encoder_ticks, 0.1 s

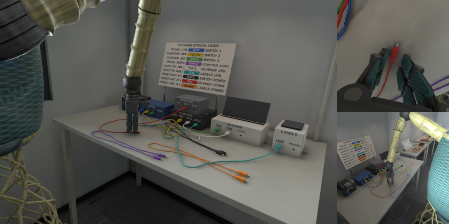R joints 122 0 26 116 -69 -23 129, 591 -10 811, 0 0 -100, -73 -69 0, 30. Torso joints 683. Base. Camera -67 -806 1188, 73 62 -27, 66 -75 4
3434,2050,2343,3367,1259,1783,3510,30,683,0,0,2048

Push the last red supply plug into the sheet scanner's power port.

3424,2037,2331,3362,1246,1801,3525,30,684,0,0,2048
